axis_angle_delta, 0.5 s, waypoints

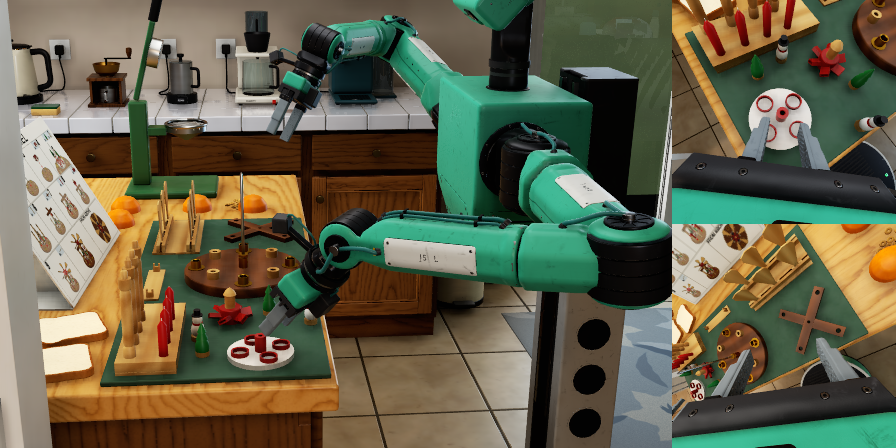R 465 -268 233, 46 19 -87, -34 -86 -37, 80. L 493 365 73, 49 -42 -77, -65 -76 0, 36. Base. Camera 528 1628 632, -9 -95 -30, -100 10 1

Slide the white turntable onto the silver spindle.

right position: 0.1 0.0 -0.1; rotation: -0.82 0.07 -0.56 0.4
left position: 2.3 -1.5 -3.1; rotation: 0.72 0.69 0.01 0.2; gripper: 0.8
base: 0.0 0.0 0.1
